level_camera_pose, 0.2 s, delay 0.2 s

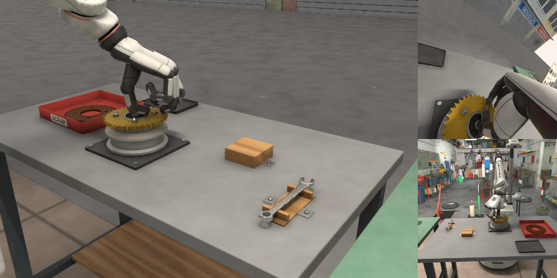R -132 328 920, -1 100 -2, 97 1 25, 8, tips 24 46 155, 25 88 157, 9 62 105, -14 57 94, -30 55 85. Base. Camera 409, -1 39 92, 100 1 0
R467582480499600498597501525008t500500500i500500500m500500500r500500500l500500500 B500500500

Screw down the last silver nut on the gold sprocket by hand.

R467582480500600500582500557008r500500499
